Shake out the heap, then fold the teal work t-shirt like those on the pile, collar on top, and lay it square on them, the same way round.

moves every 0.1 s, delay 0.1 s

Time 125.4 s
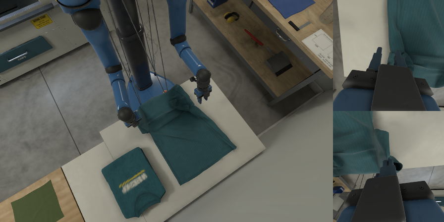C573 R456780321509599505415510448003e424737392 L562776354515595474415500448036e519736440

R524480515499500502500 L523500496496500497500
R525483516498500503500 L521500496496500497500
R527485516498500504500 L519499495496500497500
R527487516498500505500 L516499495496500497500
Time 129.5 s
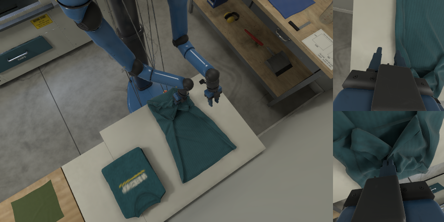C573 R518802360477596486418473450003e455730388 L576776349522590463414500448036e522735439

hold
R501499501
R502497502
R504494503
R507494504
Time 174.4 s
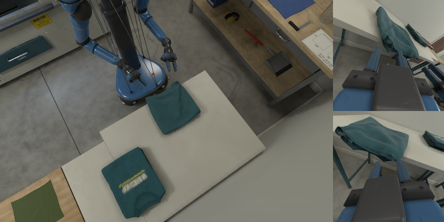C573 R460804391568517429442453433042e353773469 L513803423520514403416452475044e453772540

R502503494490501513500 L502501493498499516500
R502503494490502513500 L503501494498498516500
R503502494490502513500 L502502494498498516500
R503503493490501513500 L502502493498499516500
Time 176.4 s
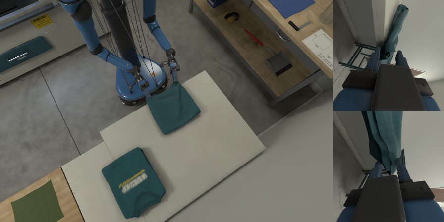C573 R470812372546517413508401485042e374781458 L518807401516517403503401483044e469780525

hold
hold
hold
hold
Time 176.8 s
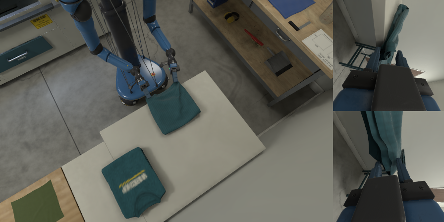C573 R470812372546517413508401485042e374781458 L518807401516517403503401483044e469780525

L501500500
hold
hold
R500497500 L500498498
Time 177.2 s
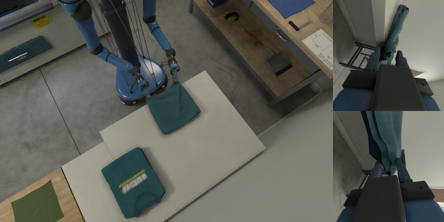C573 R470812372546517413508402485042e374781458 L518807401516517403503401483044e469780525

R500495500 L501497497
R500492500 L501496497
R500489500 L500494498
R500488500 L500492499
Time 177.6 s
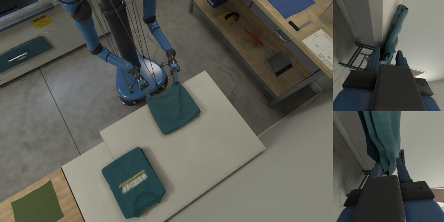C573 R470809372546517413508402485042e373781458 L519805400516517403503401483044e469780524

R500488500 L500492500
R500489500 L500492500
R500489499 L500492499
R502491496 L501494495
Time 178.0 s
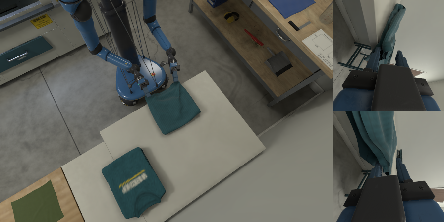C573 R470805372546517413508402485042e373780458 L519802400516517403503401483044e469780525

R503493493 L502496492
R504496493 L501498492
R503498494 L501499494
hold
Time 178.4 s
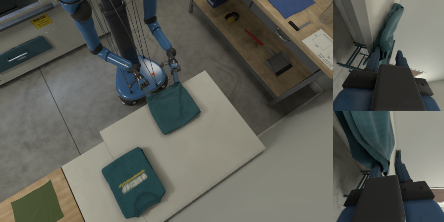C573 R471802370546517413508402485042e374781458 L519800397516517403503401483044e470780523

L500500499
hold
hold
hold
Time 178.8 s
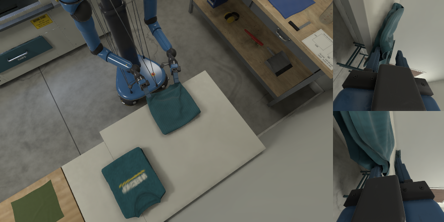C573 R472802369546517413508401485042e375781458 L519800396516517403503401483044e471780522

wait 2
R501502499500500500460 L501501496500500500460
R502503498500500500460 L502503492500500500460
R501502498500500500460 L501503494500500500460
R500500499
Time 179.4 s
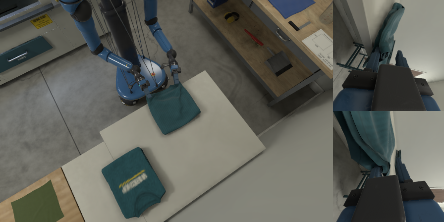C573 R472803368546517413508402485035e376781457 L520801394516517403503401483036e472781520

R500499500500500500465 L500500500500500500464
hold
hold
hold
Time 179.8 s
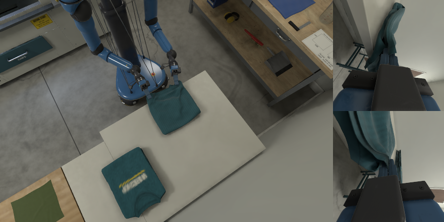C573 R472802368546517413508402485007e376781457 L520802394516517403503401483005e472781520

hold
hold
L500499500
hold
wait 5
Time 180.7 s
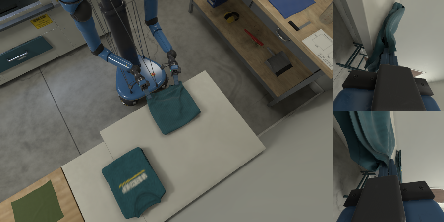C573 R472802368546517413508402485007e376781457 L520801394516517403503401483004e472781520

R501494498501500501500 L501494498502500500500
R502487496503500501500 L502487496503500500500
R504480493504500502500 L504480494505500501500
R506475491505500503500 L505475491506500501500
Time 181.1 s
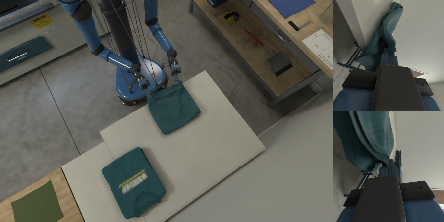C573 R473797367546521414510402481007e377781457 L521796392515521404503402479004e473781519

R507473490506500503500 L507474490506500501500
R507473489506500503500 L508474489506500501500
R508473487505499503500 L508474488507499501500
R509474486505499503500 L508474487506498501500
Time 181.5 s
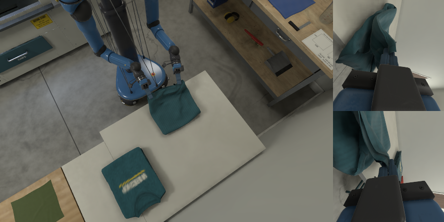C573 R476785361545531416515405473007e384782453 L524785387516531406505405470004e477782511

R509475485505499503500 L509475486506498501500
R509476485505498503500 L509476485506498501500
R509476484505498503500 L509477483505498501500
R510477483505499503500 L510477483505498501500
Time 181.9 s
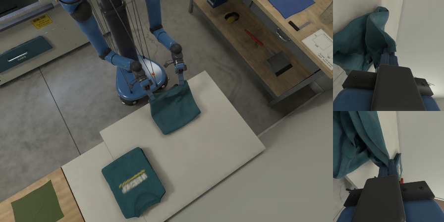C573 R480774355546539420520408467007e394782446 L528774380518539410507408462004e483782499

R511477482505499502500 L511478482506498502500
R511479483505499502500 L511479482505498501500
R509484485504499502500 L509484485504498501500
R506489489502499502500 L506489490503499501500
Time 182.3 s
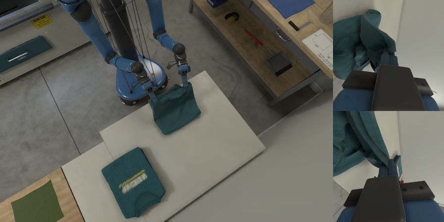C573 R485766347546546424523411460007e405779436 L533765373520546413511411456004e490779486

R502493495 L503493495
hold
R500499501
hold
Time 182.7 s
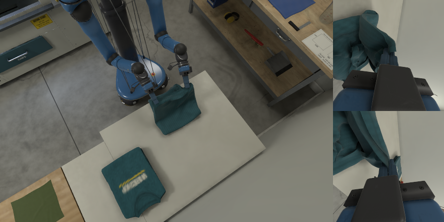C573 R486764346546547424524412460007e407778434 L534764372520547414511412455004e491778483

hold
hold
hold
hold
B501500500
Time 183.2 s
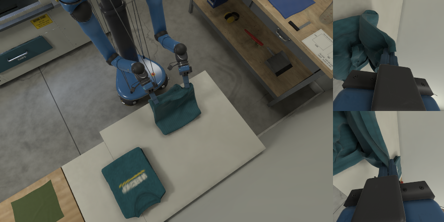C573 R486764346546547424524411460007e407778434 L534764372520547414511412455004e491778483

B504500500
B508500500
B513499500
B517499500
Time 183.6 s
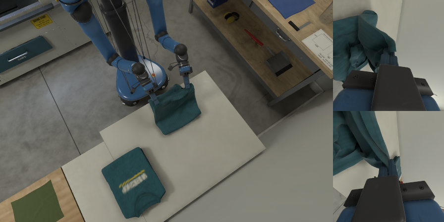C573 R487764344546546424524411460007e408778433 L535763370520546414511411455004e492778482

R500501498501500500500 B520499500
B522499500
B525499500
B529499499
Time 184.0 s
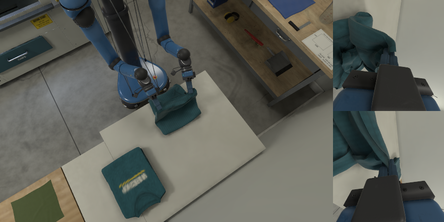C573 R492764334546547424524412460007e413778423 L540764360520547414511411455004e498778472

B531499499
R501501499 B533498500
B535498500
R500500500 B537498500
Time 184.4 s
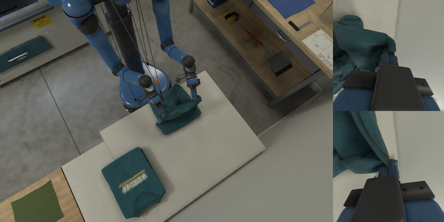C573 R498764323546547424524412460007e418778413 L546764349520547414511412455004e503778462

B537499500
B537499499
B538498499
B537498500
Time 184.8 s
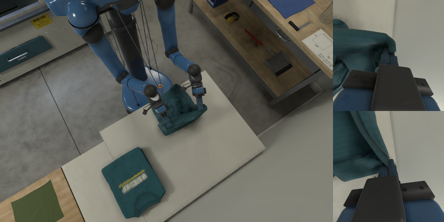C573 R506764308545547424524412460007e426778399 L554764334520547414511412455004e511778448

B536499500
B535499499
B534498500
B531498500
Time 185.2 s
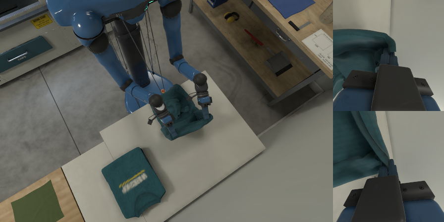C573 R514764294545547424524412460007e434778384 L561764320520547414511412455004e519778433

B529499500
B526499500
B523499500
B520499499
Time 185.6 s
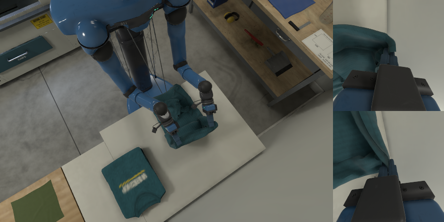C573 R520764282545547424524412460007e442778371 L568764307520547414511412455004e526778420

B517499499
B513499500
B509500500
B505500500
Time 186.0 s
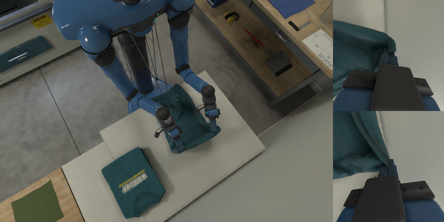C573 R523764276545547424524412459007e445778365 L571764302520547414511412454004e529778414

hold
hold
hold
hold
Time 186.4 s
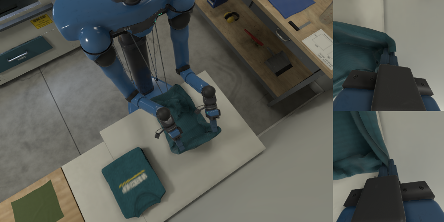C573 R523764276545547424524412460007e445778365 L571764302520547414510411455004e529778414

hold
hold
hold
hold
hold
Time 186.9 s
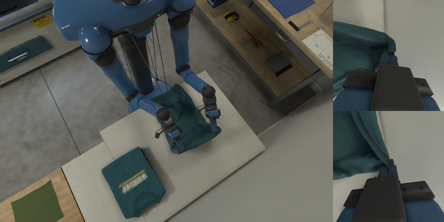C573 R523764276545547424524412460007e445778365 L571764302520547414511412455004e529778414

R504502496501499501500 L504503496501499500500
R510506491502499502500 L509507492503499501500
R515511485504498502500 L513511487505498501500
R518514481505498503500 L517514483506498501500
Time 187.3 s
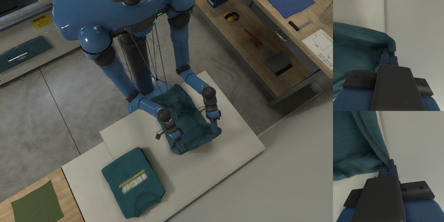C573 R526766274545549426526413458007e448777362 L573766299520549415512413452004e531776410

R519515480505497503500 L517516482506497502500
R518516481506497503500 L517517483506497502500
R517518482506497504500 L516518483507497502500
R516519483506497504500 L515519483507497502500
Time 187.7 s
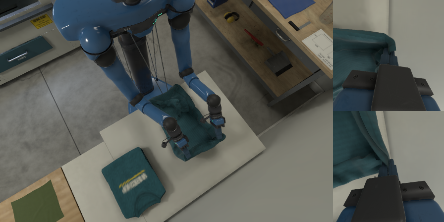C573 R534773265546558432532418452007e455772353 L581773291522557421516418445004e536772401

R514520482506498504500 L514521483507498502500
R512522482505498504500 L513523482507498502500
R511523484505498504500 L512523482507498502500
R509524484506499504500 L510524483507499502500
